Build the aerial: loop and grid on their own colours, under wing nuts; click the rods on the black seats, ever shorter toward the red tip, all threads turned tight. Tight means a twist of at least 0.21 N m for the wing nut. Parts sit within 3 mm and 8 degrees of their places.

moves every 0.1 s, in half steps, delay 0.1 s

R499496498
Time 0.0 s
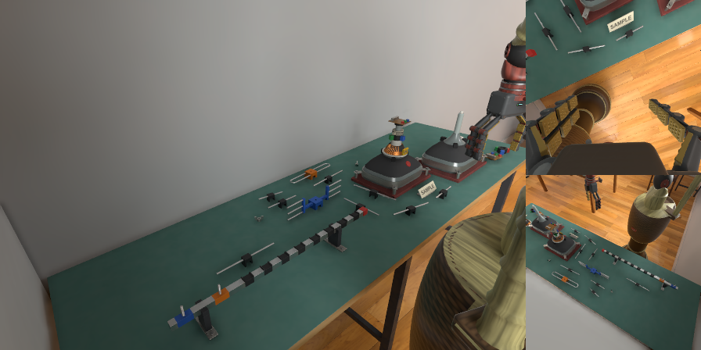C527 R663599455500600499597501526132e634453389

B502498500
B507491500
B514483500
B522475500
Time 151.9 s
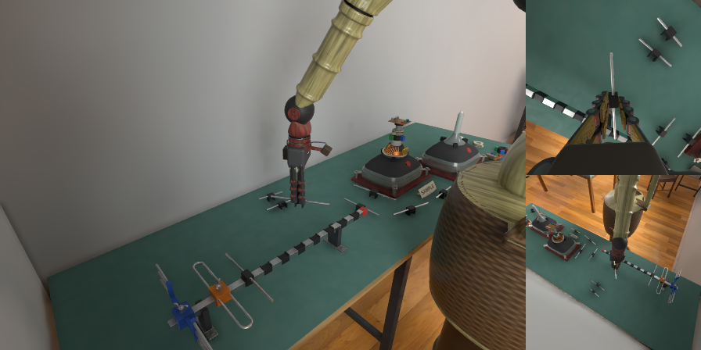C527 R524631457501600501539499592019e579476428

R454498399496528502500
R453496401496528502500
R453496401497528501500
R453496401499528502500
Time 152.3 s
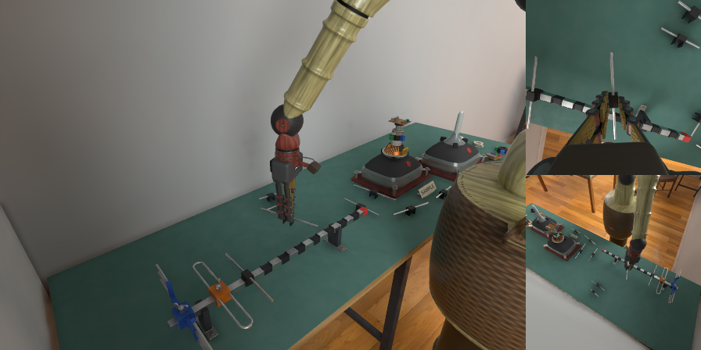C527 R513631435501600500558499581019e573476416

R453498401499528502500
R454496402497528501500
R458500408497528501500
R463506419499524502500
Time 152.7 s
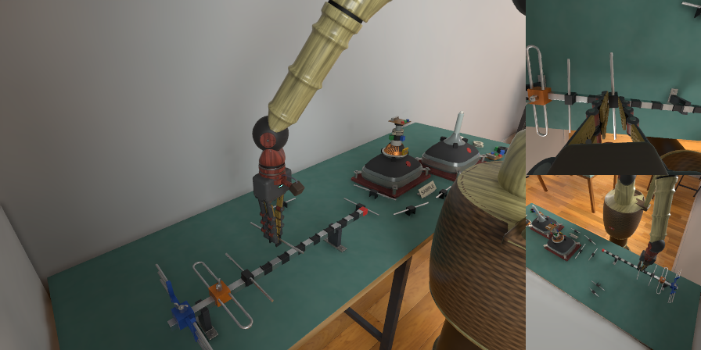C527 R503631414501600500574499567019e568479405

R474514442499516502500
R486520466499510502500
R494514487
R499508497
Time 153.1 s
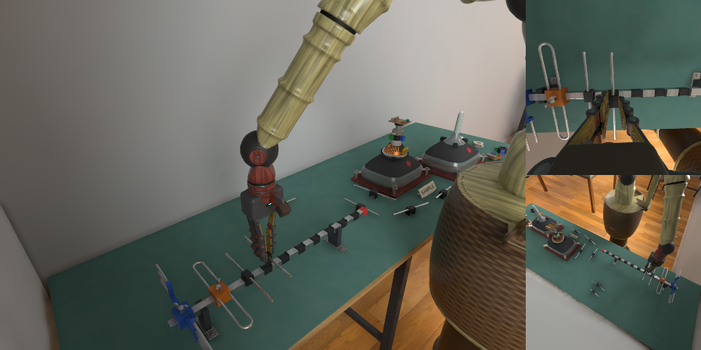C527 R499635405501600500580499560019e564483400

R502500501499500502500
hold
hold
hold
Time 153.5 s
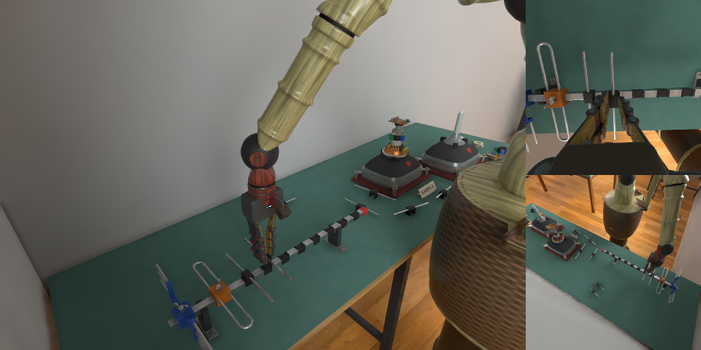C527 R499636405500600500580500560019e564483400

hold
hold
hold
R504494500
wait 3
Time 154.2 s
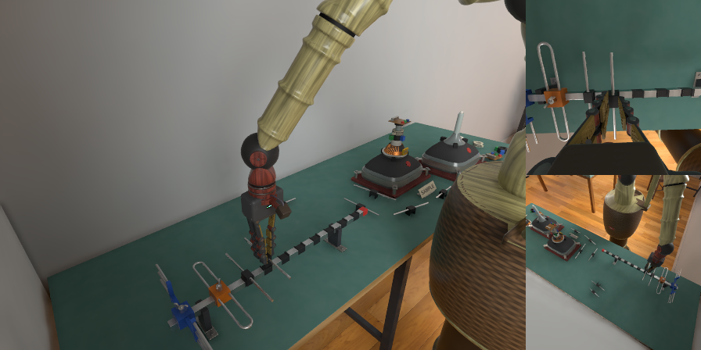C527 R499636405500600500580500560019e564483400

R503504499
R503510499
R504514500
R502512501
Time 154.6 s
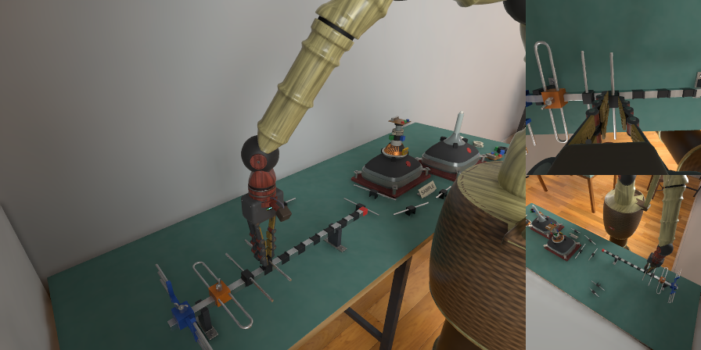C527 R499638405500600500580500560019e563484400

R503514499
R503516499
R504518500
R503518499
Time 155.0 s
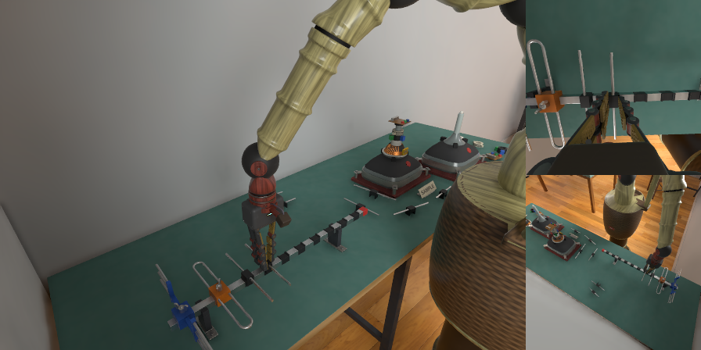C527 R499642405500600500580500560019e561487401

R503522499
R503528499
hold
hold
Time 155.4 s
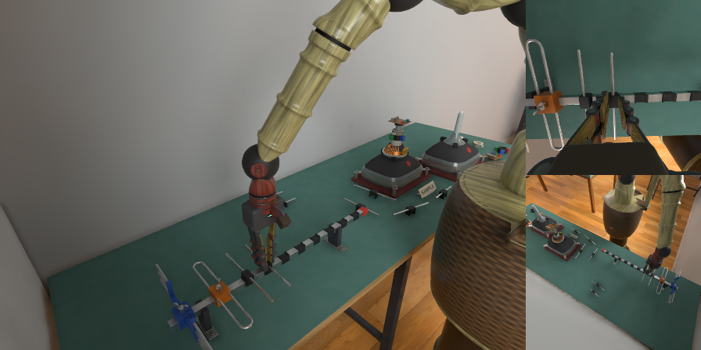C527 R499642405500600500580500560019e560489401

R505518499
R505510499
R505500499
R505494499
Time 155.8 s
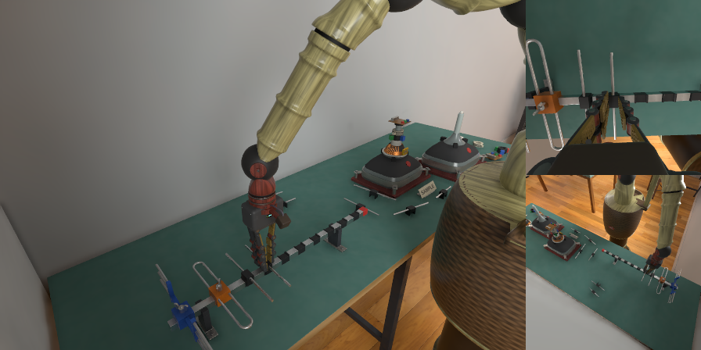C527 R499642405500600500580500560019e561488401

R505492499
hold
hold
R504492500500502500515
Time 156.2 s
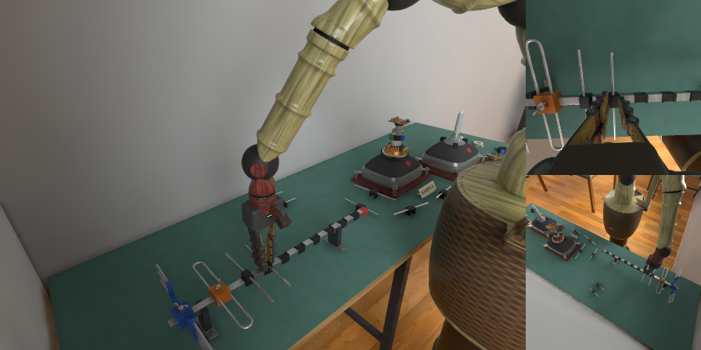C527 R499642405500600500580500560019e561487401

hold
hold
hold
R503494499
hold
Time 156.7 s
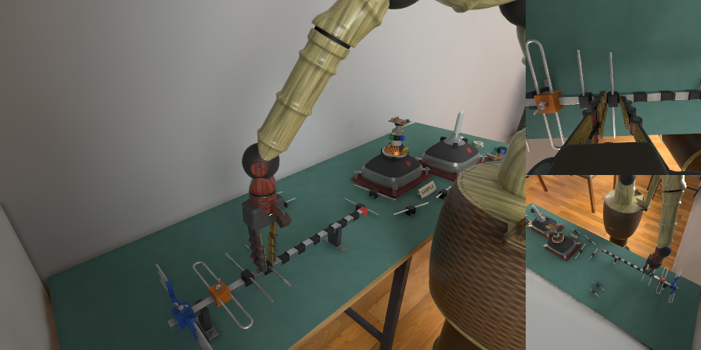C527 R499642405500600500580500560034e562487401

hold
hold
hold
R503488499
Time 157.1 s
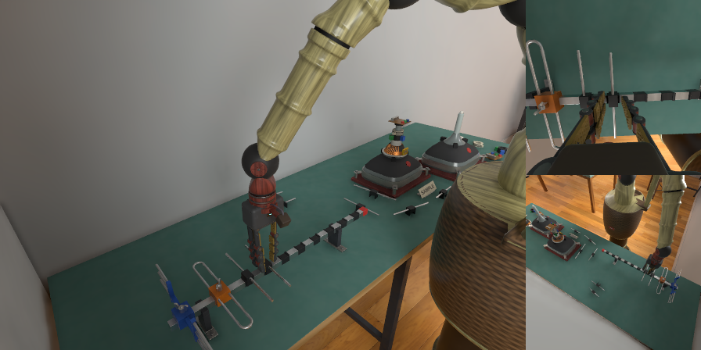C527 R499642405500600500580500560034e562487401

R504478500
R510464506
R520460517500498500500
R538470537
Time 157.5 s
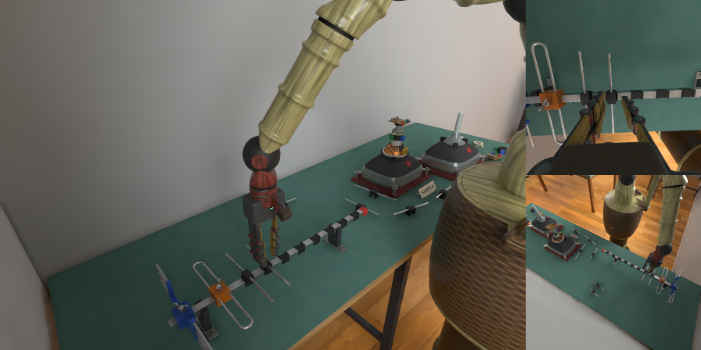C527 R501635407500600500580500560034e565482401

R557486556500498500500
R570494569500498500500
R576496575500498500500
R578498576
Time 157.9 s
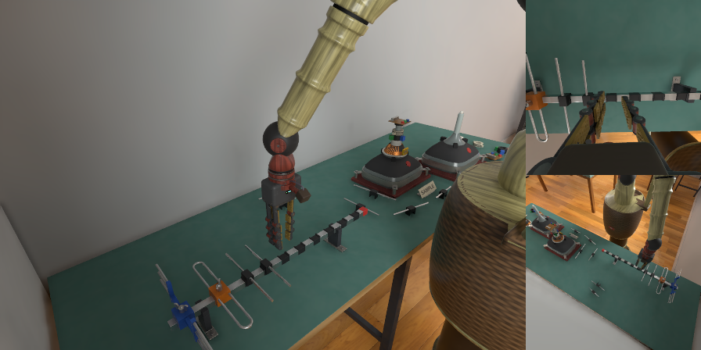C527 R515634421500600499579501561034e572477410

R578496576501496498500
R578498576
R578496576503498499500
R578498576503498499500
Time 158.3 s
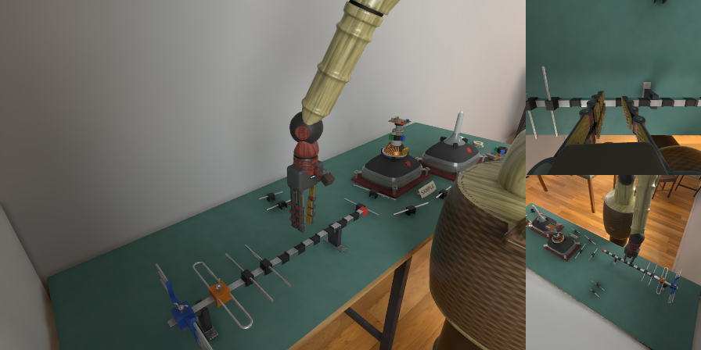C527 R531634438500600499578501563034e580473420

R578496576
R578496576501496498500
R578496576
R580498577501498498500
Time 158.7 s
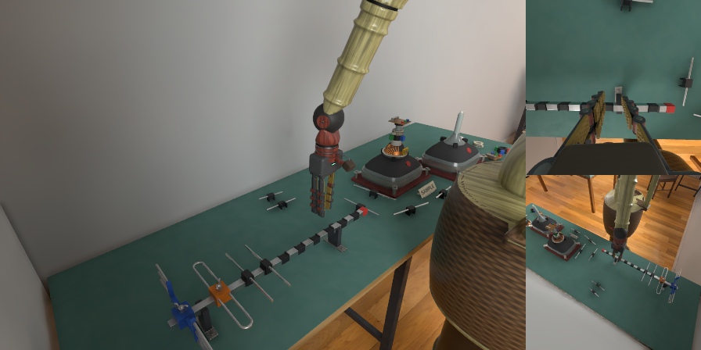C527 R548634455500600499576501565034e589471430

R577498577503498499500
R577498577503496499500
R578498576
R578496576501498498500
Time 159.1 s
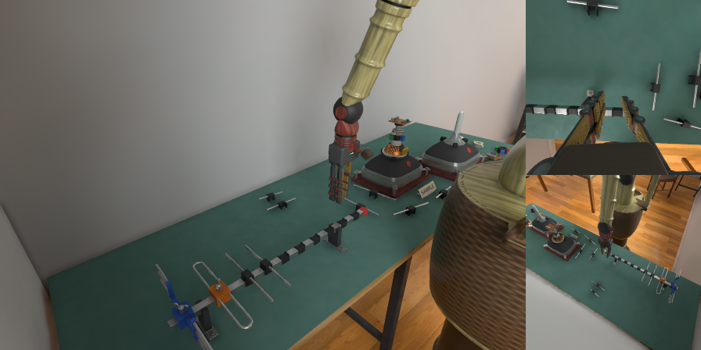C527 R564634472499600499575501566034e599470441

R580498577
R579504578504498498500
R577512577504496498500
R575524574
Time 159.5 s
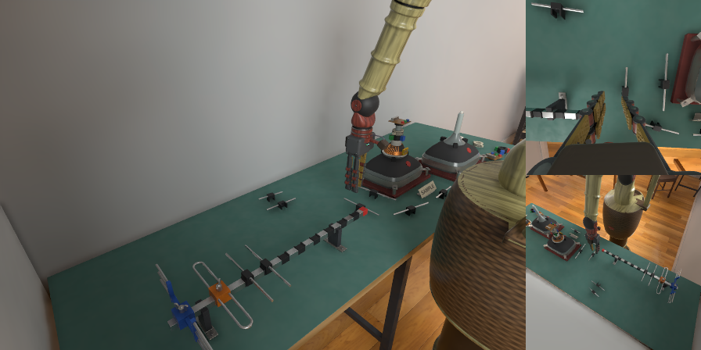C527 R581636489500600499574501568034e608472451

R573534573501498498500
R573540573501498498500
R569542571503498499500
R565540563503498499500
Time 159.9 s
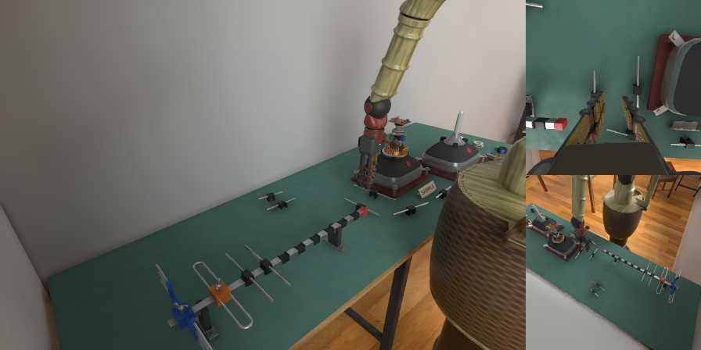C527 R596644504499600499572501569034e616480464

R557534553501498498500
R536520536
R517510518
hold
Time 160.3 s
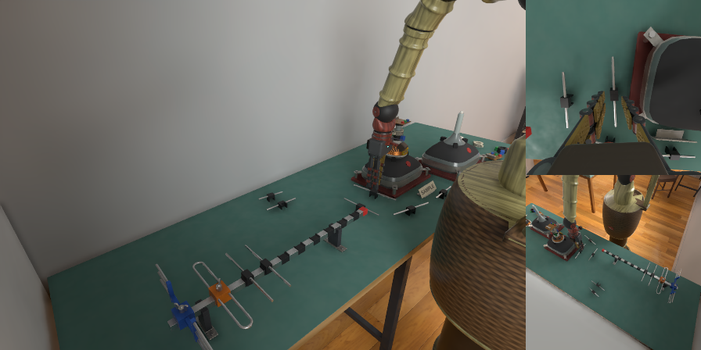C527 R605650513500600499572501570034e621486471

R500498500
hold
hold
hold
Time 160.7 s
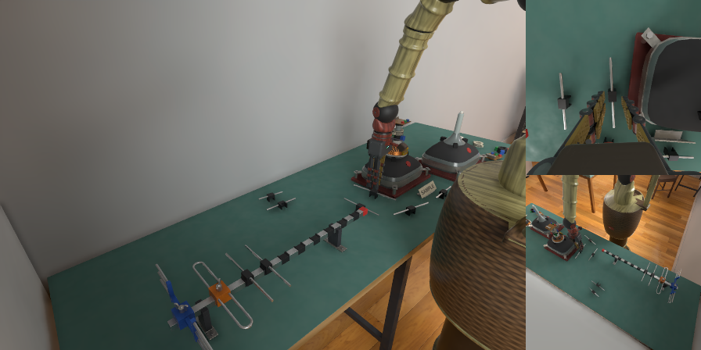C527 R605650513500600499572500570034e620486471

hold
R499498497
hold
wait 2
R500506496502498501500
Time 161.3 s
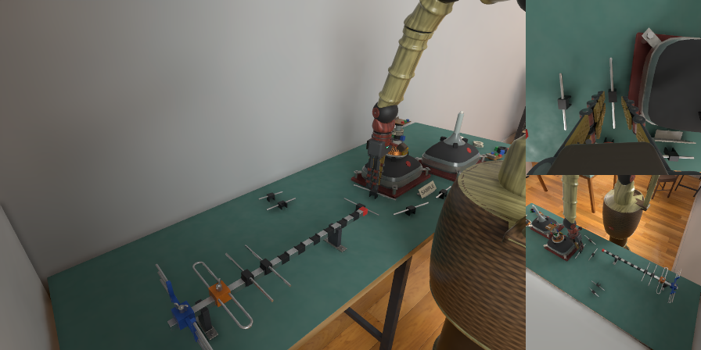C527 R604650513500600499572500570034e620486471

R499516495
R498522496
R498522499500500500476
R501518498
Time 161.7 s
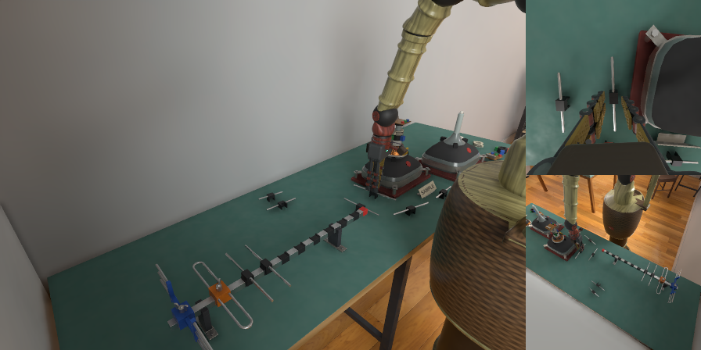C527 R604655512500600500571500570034e619490473

R501512498
hold
hold
hold
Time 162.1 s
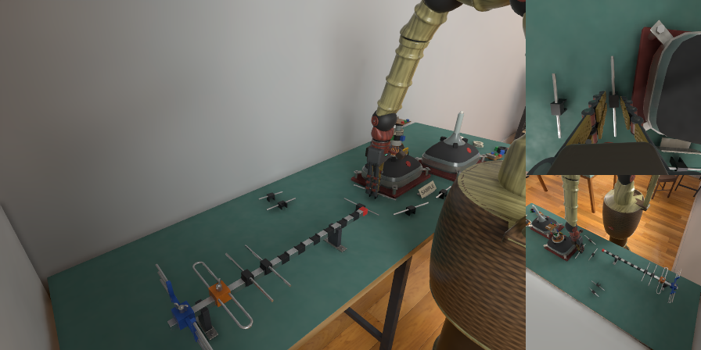C527 R604657512500600500571500570021e619491473

hold
hold
hold
R501488498
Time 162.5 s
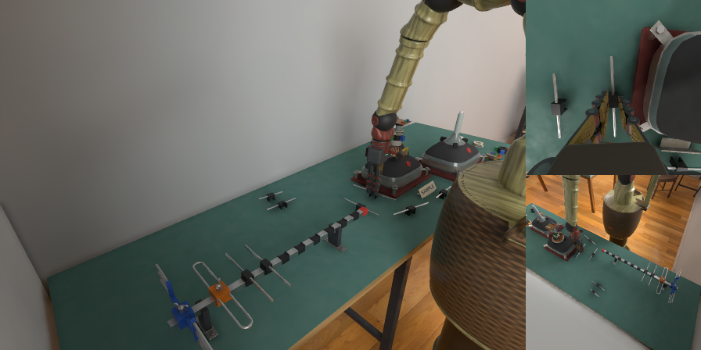C527 R604657512500600500571500570019e619491473

R499476497
R494450491
R485428482
R470416468
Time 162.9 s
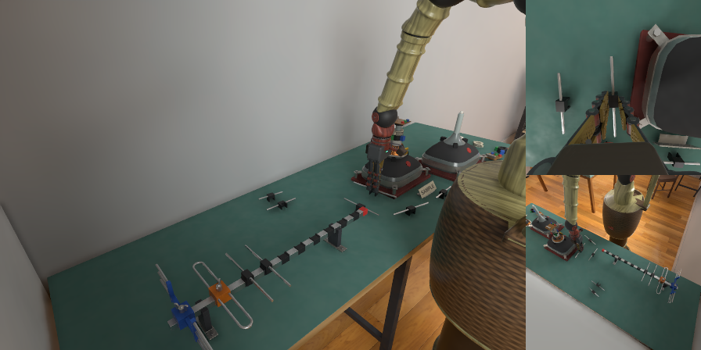C527 R603650511500600500571500570019e619483468

R458418453498502499500
R447428442498504499500
R439444435
R432466428497502501500
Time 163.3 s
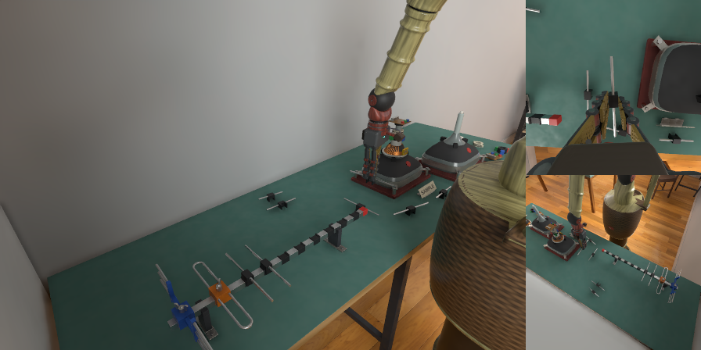C527 R593634501500600501573499569019e615471455

R429482424
R428494423499502502500
R429498421499504502500
R429498421
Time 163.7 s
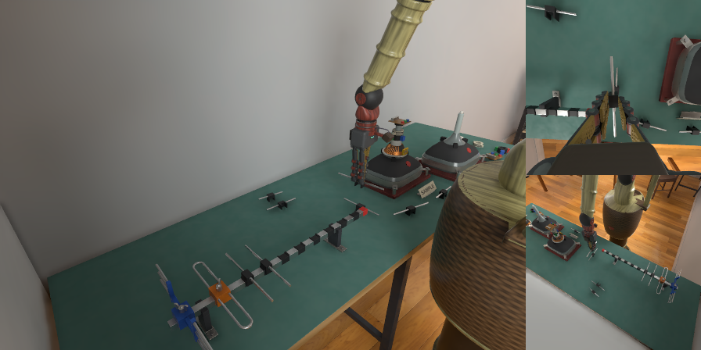C527 R578631485501600501574499568019e606468445

R429498421498504503500
R429500421
R429500421497502501500
R429498421497504501500
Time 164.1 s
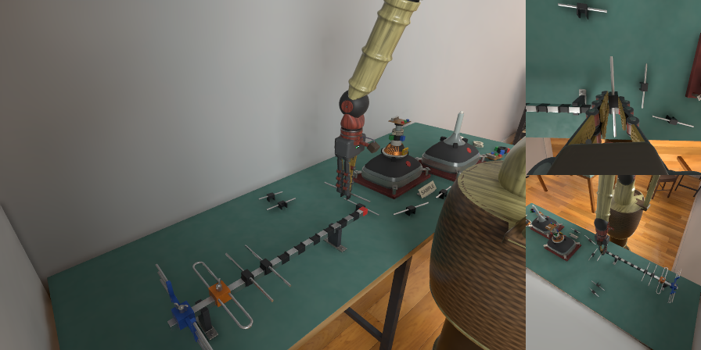C527 R562631468501600501575499566019e597468435

R429498421
R429498421498502503500
R429498421498502503500
R429498421497504501500
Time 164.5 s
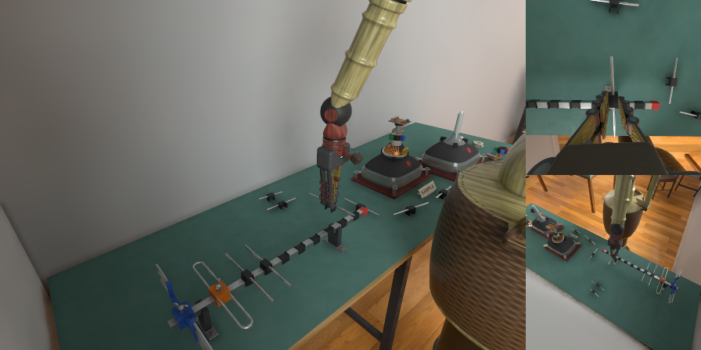C527 R546631451500600501577499564019e588469425

R429498421497504501500
R428498423
R428498423499502502500
R429498421499504502500
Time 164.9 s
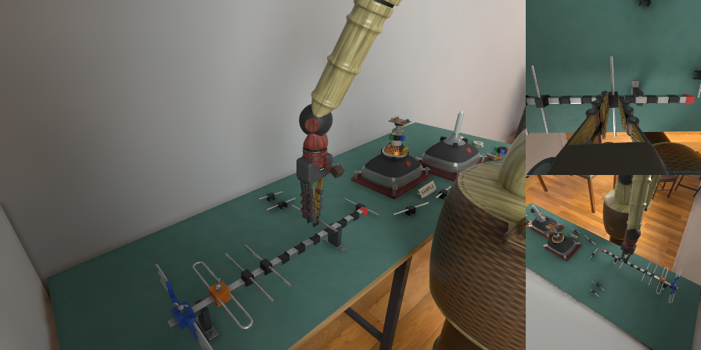C527 R530631434501600500578499563019e580471415

R429498424
R435504430
R444510438497502501500
R463516456
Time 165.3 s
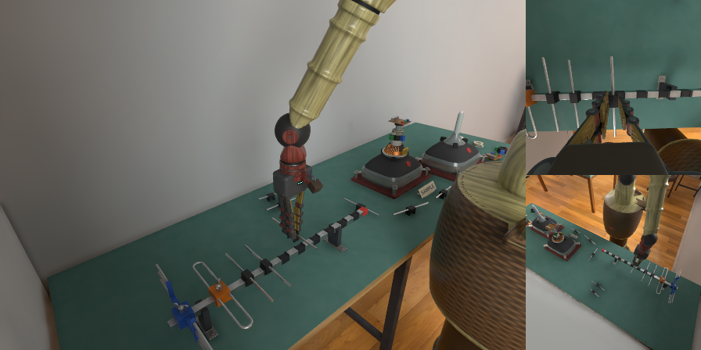C527 R515632419501600501579499561019e572476407

R480518476499502502500
R492514490
R499506497
R503500499499500502500
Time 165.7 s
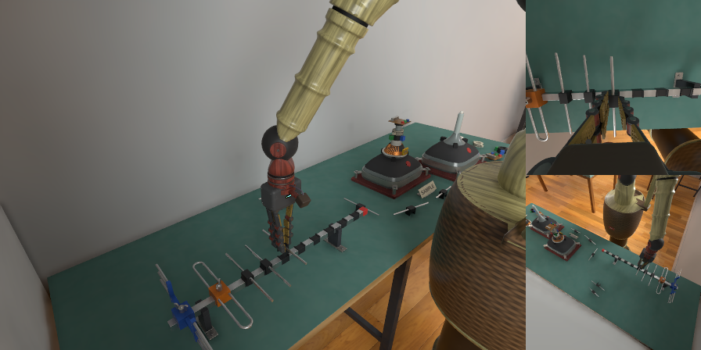C527 R510635414501600500580499560019e569479405

hold
R503498499
hold
hold
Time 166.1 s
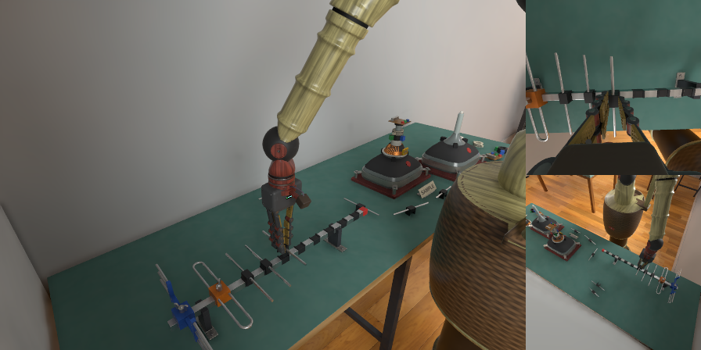C527 R511636414500600500580500560019e569479405

hold
R504496500
hold
hold
hold
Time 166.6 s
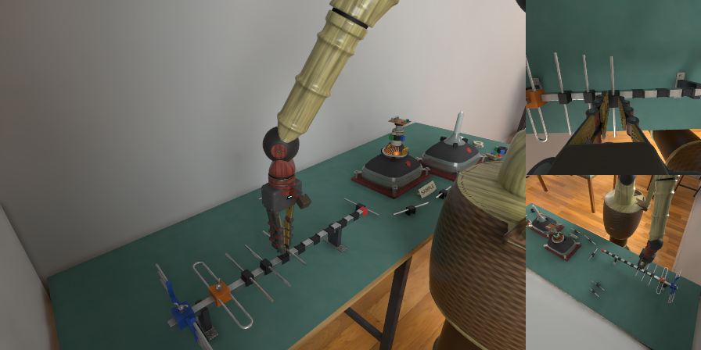C527 R511636414500600500580500560019e569479406

R504502500
R504508500
R504510500
R504510500
R503514499
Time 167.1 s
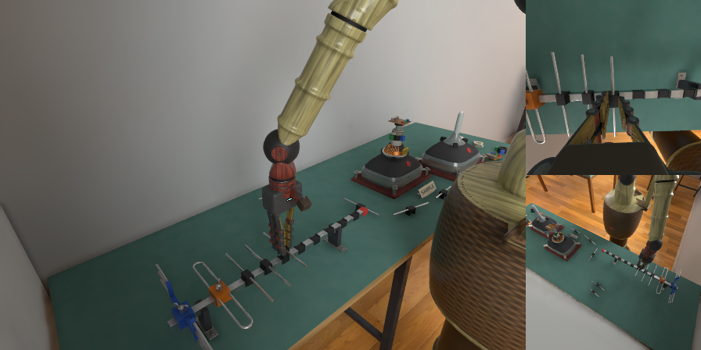C527 R511638414500600500580500560019e568481406

R503516499
R503518499
R503520499
R504520500
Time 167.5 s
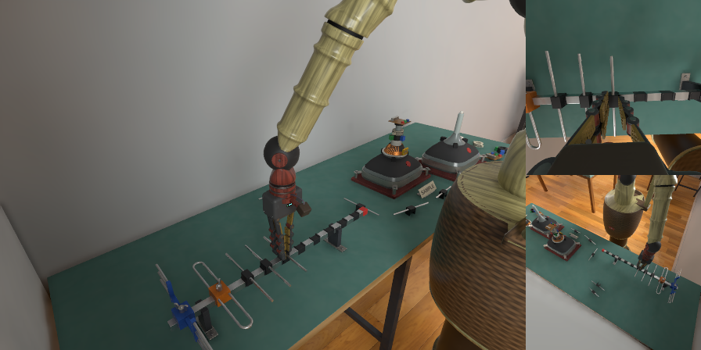C527 R511642414500600500580500560019e566483406

R504524500
hold
hold
R504516500
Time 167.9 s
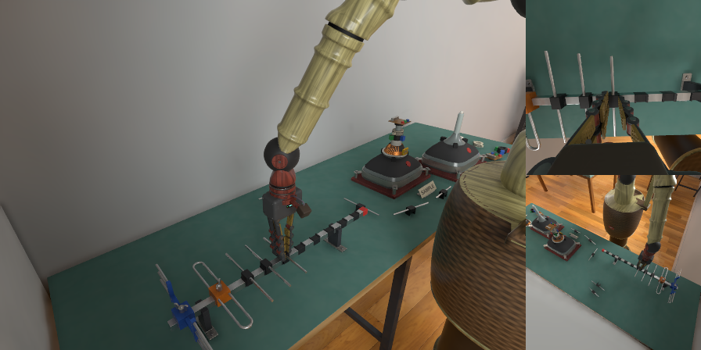C527 R511642414500600499580500560019e565484406

R504508500
R504500500
R504492500
R504490500
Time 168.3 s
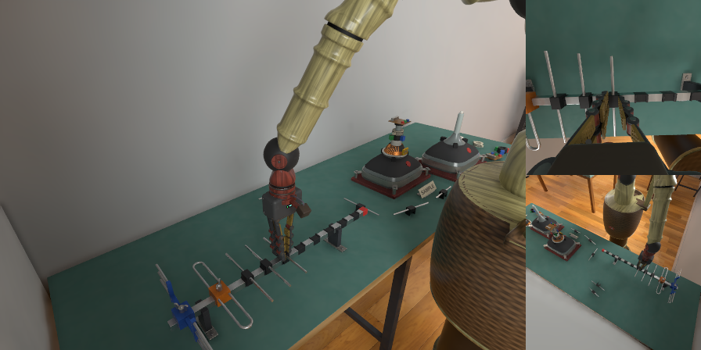C527 R511642414500600499580500560019e566483406

hold
hold
R504490500502500501515
hold
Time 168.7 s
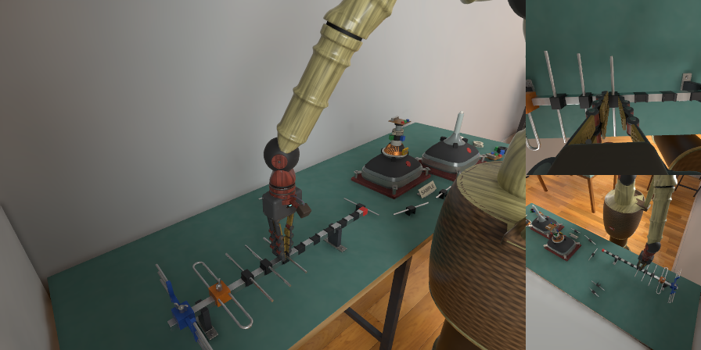C527 R511642414500600499580500560019e567483406

R504490500500500500500
hold
hold
hold
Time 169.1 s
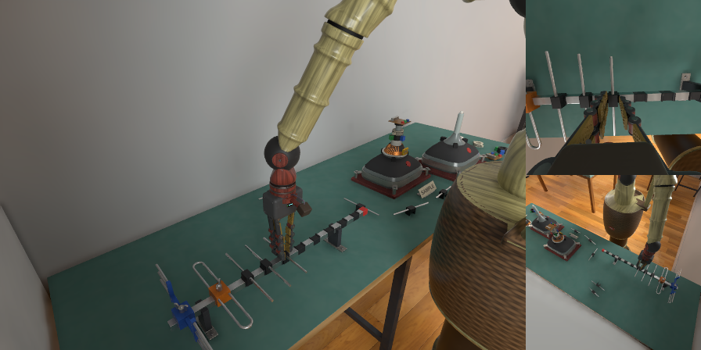C527 R511641414500600499580500560031e567482406

hold
hold
hold
R503496499
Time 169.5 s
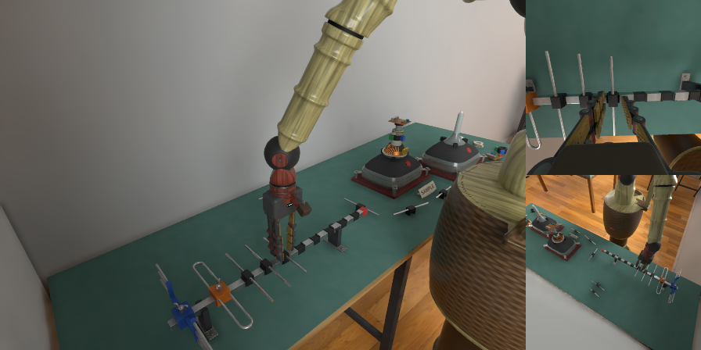C527 R511641414500600500580500560034e567483406

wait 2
R503488499
R504478500
R511466505500498500500
R523460512500494500500
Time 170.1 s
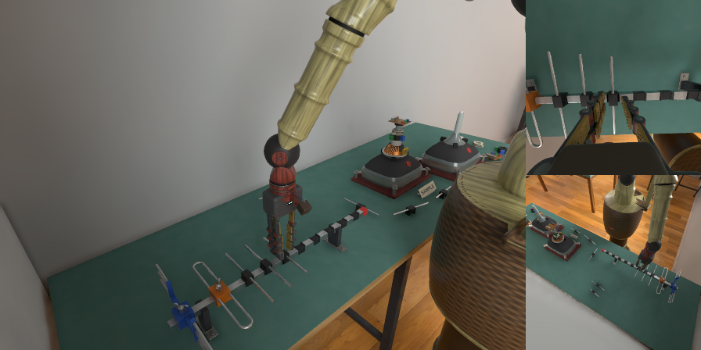C527 R511639415500600500580500560034e569480406

R546468524500486500500
R567484536500478500500
R582494546500474500500
R588496551501472498500
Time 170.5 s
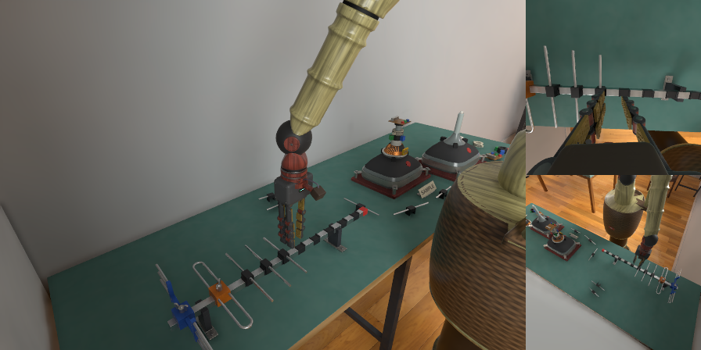C527 R522634421500600499571501570034e577473411

R593498552501470498500
R593498552503470499500
R595498551503472499500
R594498550501470498500
